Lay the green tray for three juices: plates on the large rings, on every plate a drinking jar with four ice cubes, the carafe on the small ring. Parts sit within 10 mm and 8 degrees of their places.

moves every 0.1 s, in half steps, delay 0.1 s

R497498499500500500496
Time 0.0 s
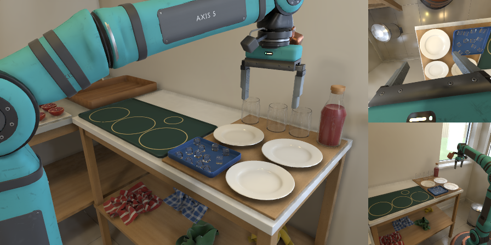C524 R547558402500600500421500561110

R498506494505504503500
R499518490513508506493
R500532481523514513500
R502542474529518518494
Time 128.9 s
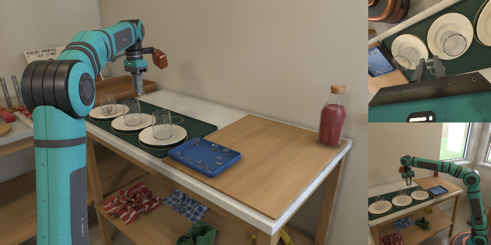C524 R448584519503600491440508579021

R393502603501490496497
R391504603500490494497
R390508601500490494497
R391510603501490496500
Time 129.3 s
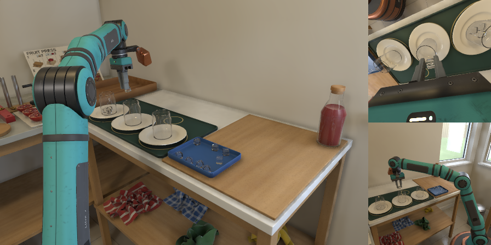C524 R431585536506599491436511576021

R392510601501492496497
R394512600499492496497
R400516594499492496497
R412520584499492496500
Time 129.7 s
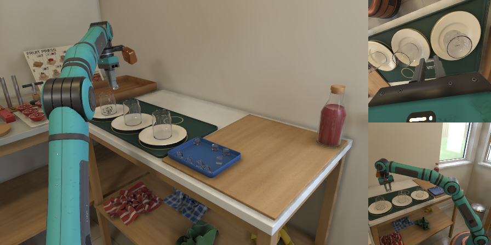C524 R414586553510599492432513573021

R433522560499494496497
R458522537501496497497
R477518518500498500497
R492510507502500499497
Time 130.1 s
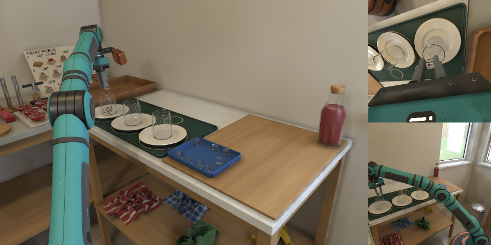C524 R402591565512599491430515570021

R497506503500500500497
R500502500500500500497
hold
R501496496500500500497
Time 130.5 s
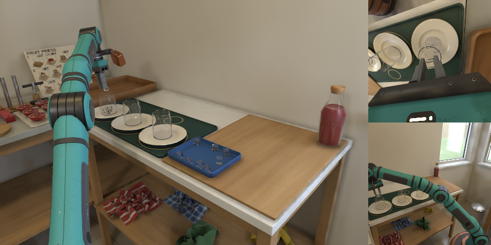C524 R401592566513599491430515570021

R501496496500500500497
R501496496500500500497
R501498497500500500497
R501498497500500500497
R501498497500500500497
R501498497500500500497
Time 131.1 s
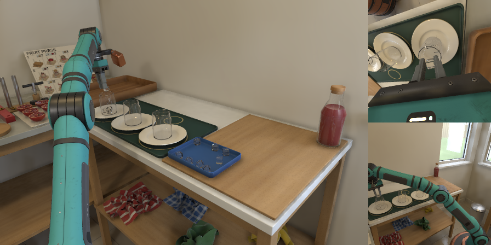C524 R401592566512599491430515570021

R501496497502500499497
R501496497502500499497
R501496496500500500497
R501496496500500500497
R501498496500500500497
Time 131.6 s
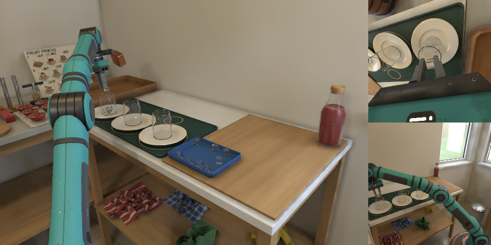C524 R401592566513599492430515570021

R503508495500500500497
R506526494500500500497
R511546494500500500497
R515560495500500500497
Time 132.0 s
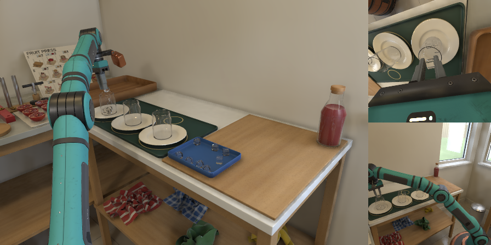C524 R401594566513599491430515570021

R515564495
R511566494503500501497
R509564495503500501497
R506560494
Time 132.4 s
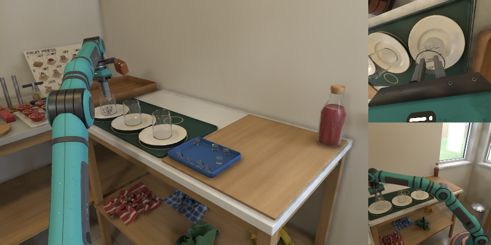C524 R404604565513599491430515570021

R504552494501500502500
R502542493501500508497
R498530494502500512497
R494514496502502518497
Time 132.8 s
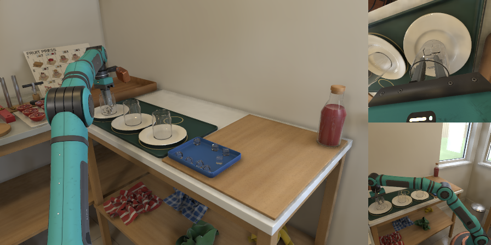C524 R404613565511599491430514570021

R495504497501502510500
R503498497500500494497
R508498497499498484500
R508496497
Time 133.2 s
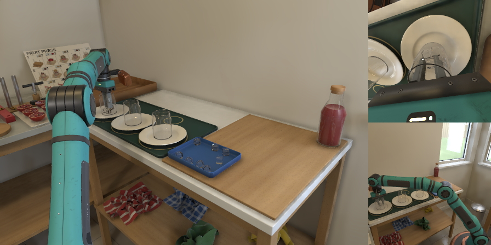C524 R404616565505600492430510570021

hold
hold
hold
hold
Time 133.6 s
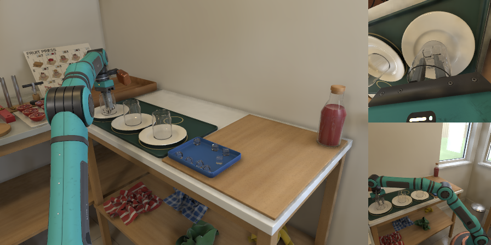C524 R405616565512599491430515570021

hold
R501496496500500500497
R499496496500500500497
R499496496500500500497
R499496496502500499497
R499496498502500499497
R499496498500500500497
hold
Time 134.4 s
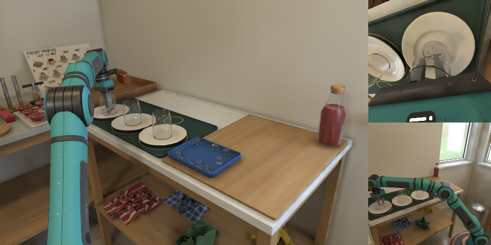C524 R405616565512599492430514570021

R501498497500500500497
R501496497500500500497
R501496496500500500497
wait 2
R501496497500500500510
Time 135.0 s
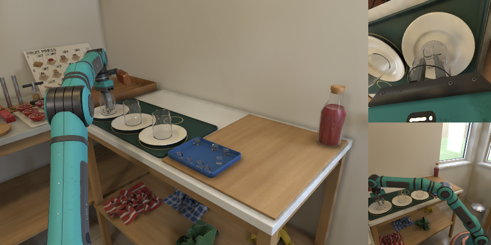C524 R405616565512599491430515569021

hold
hold
R501496497502500499496
hold
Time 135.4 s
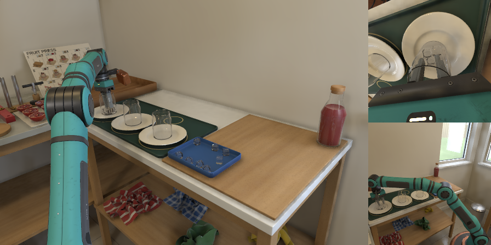C524 R405616565512599491430515569024

hold
hold
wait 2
R496472499
R492444501500500500494
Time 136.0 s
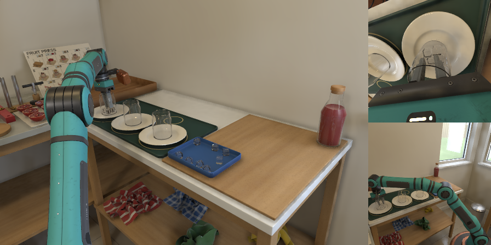C524 R405615565512599492430514570022

R491410503
R494388500
R506374487500502500500
R523370467502504499500
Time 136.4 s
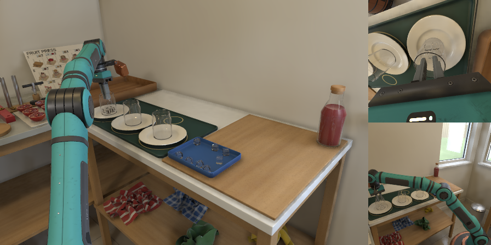C524 R403603566512599492430514570016

R548390436502506499500
R569416410504508501500
R586446390504508501500
R593466381506510500504
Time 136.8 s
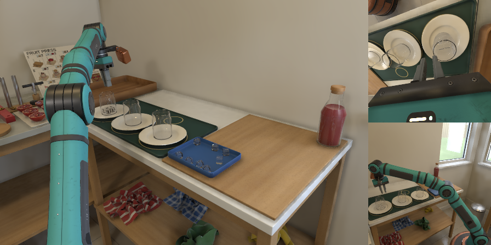C524 R411586556512599493432514572016

R597482378506510500500
R597490378506510500500
R597494378506508500500
R597498378504508501500
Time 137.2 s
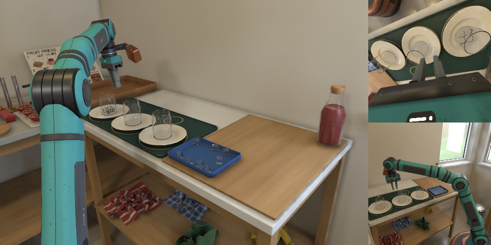C524 R426584538511599495436511576020

R597502378504508501500
R597506378504510499504
R597510378506510498500
R596514376506510498500
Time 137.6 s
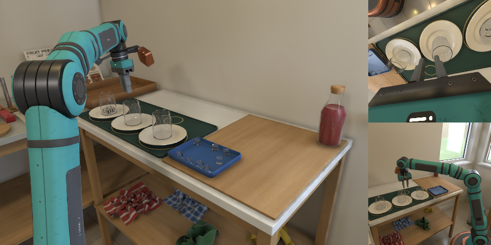C524 R441584519511599497440509579024

R597518378506508500500
R595522378506508500500
R595526380506508500500
R595528378504508499507
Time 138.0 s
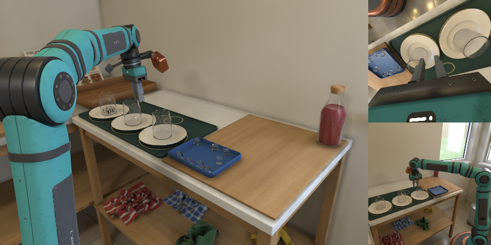C524 R456588500511599500443506582024

R595530378504510499500
R593534381504510499505
R593536381506510498500
R593538381506508498500
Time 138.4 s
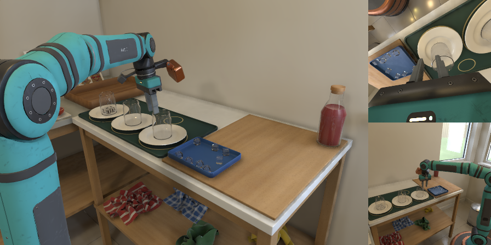C524 R470593481511599502448504585029

R594538383506508500500
R591542386504508501500
R581550395504508499500
R569556410504506499500
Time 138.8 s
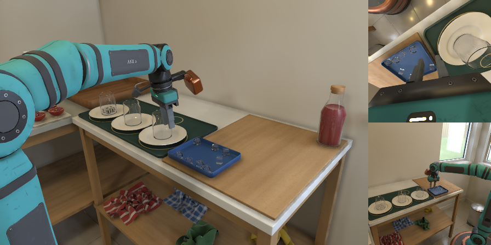C524 R485600463510599505452501588029

R548554436
R529546461
R515532480499502498500
R506520492
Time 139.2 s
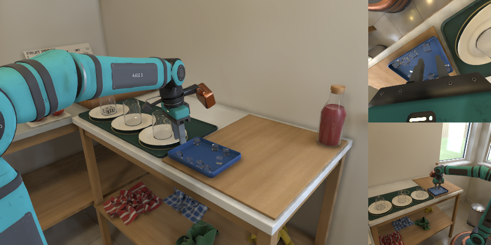C524 R493608453511599506453500588029

hold
hold
hold
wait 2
R500518500500496500500
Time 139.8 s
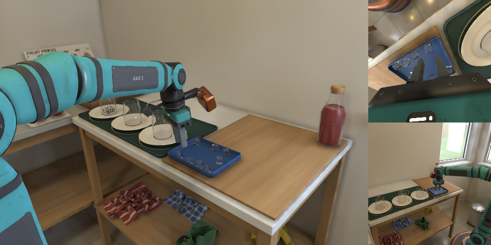C524 R493610453512599506454500589029

R500538500500494500500
R500548500
R500542500
R499528498
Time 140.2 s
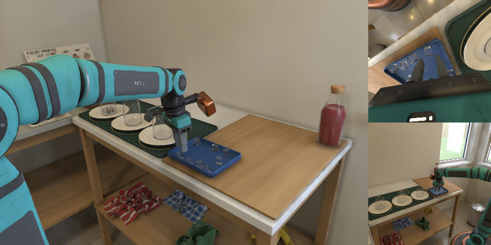C524 R494616453511599506452500588029

R497518499
hold
hold
hold
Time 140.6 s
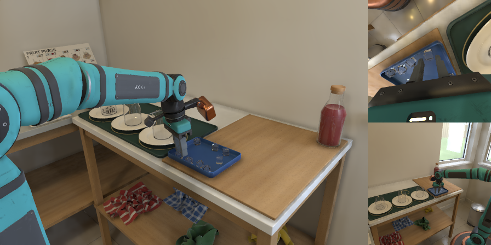C524 R493619453511599506452500588029

R499498498500500500489
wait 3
R499498498500500500497
R499498498502500499497
hold
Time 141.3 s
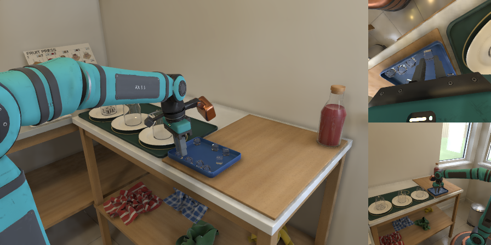C524 R493619453511599506452500588021

hold
R500498500500500500500
hold
hold
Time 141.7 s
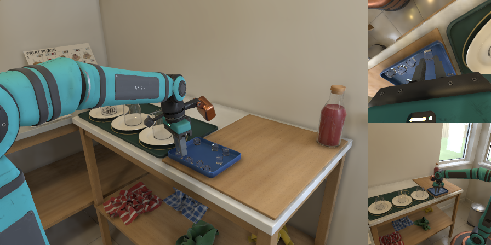C524 R493619453511599506452500588021

R499498498
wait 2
R494470502
R486446509500498500500
R460434532498496501500
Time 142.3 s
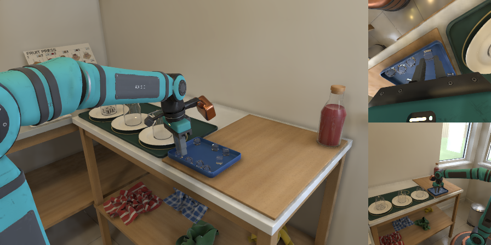C524 R493618453511599506452500588021

R432440554494492502500
R407450577492490503500
R398458586492490503500
R393462590492490503500
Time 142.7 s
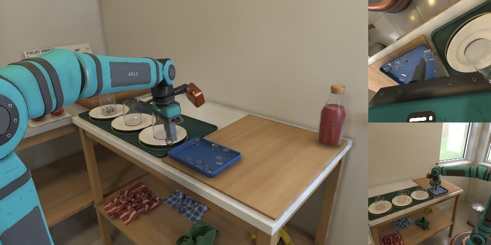C524 R483608462511599504448503586021

R393464592492490503500
R397466597492488503500
R403466602492488503500
R411466607492488503500
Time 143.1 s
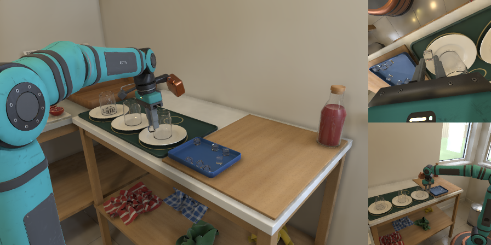C524 R467603477510599500443506582021

R417466612492488503500
R424466616492490503500
R430466620492490503500
R437466622492490503500
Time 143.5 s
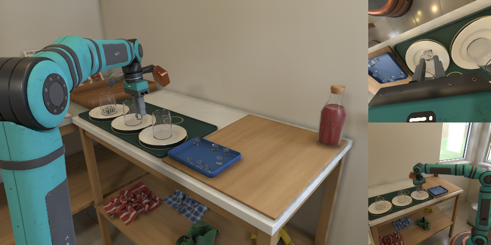C524 R454598495510599496438509578021

R442468624492488503500
R447468627492488503500
R451470626492488503500
R455476614494490502500
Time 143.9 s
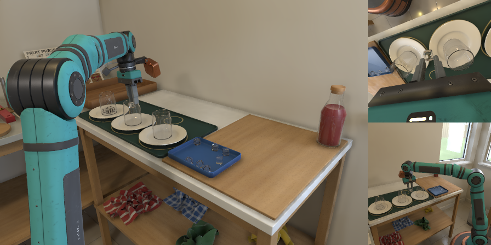C524 R445593515509599492433512574021

R461482599494492502500
R471492571496494501500
R482502546
R489506525
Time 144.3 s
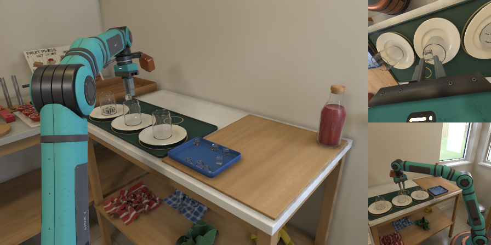C524 R439591531509599489430514570021

R495506510
hold
hold
hold
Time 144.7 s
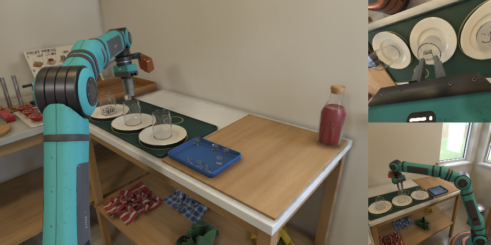C524 R438592533509599489430514570021

hold
R504516494
R505536490
R506556485
R503564484
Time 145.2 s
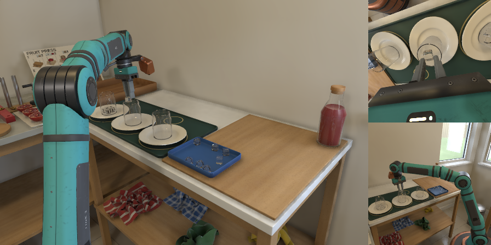C524 R439596533509599489430514570021

R501568485
R503566489
R503566491
R506562492
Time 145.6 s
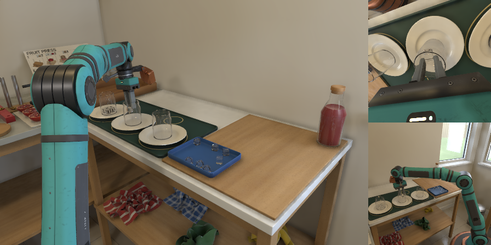C524 R439607531509599489430514570021

R506554492
R504542492
R502524493
hold
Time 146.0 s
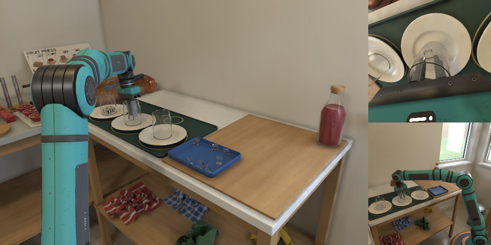C524 R440615530509599489430514570021

hold
hold
R501498497500500500510
hold
hold
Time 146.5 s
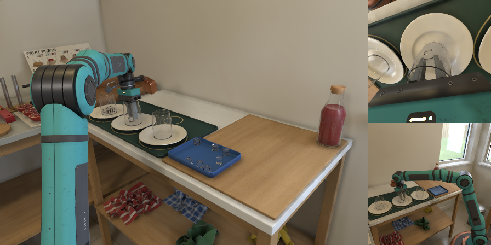C524 R440616530509599489430514570022

R499496498500500500496
hold
hold
hold
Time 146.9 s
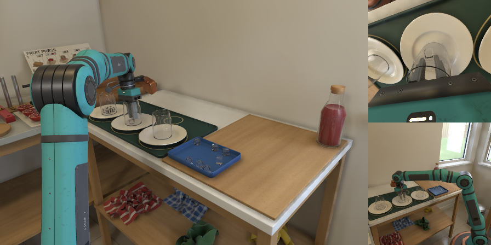C524 R440616530508599489430514570022

hold
R500472500
R497446503500500500494
R496414506
R497398503
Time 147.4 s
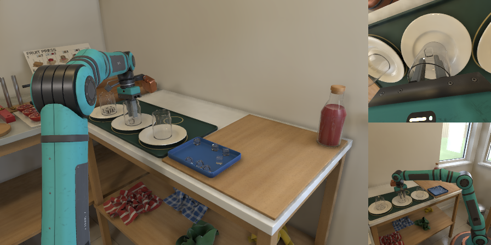C524 R440614530509599489430514570022

R516394486501498502500
R539402466499494503500
R570428439499490504500
R593458419500488506500
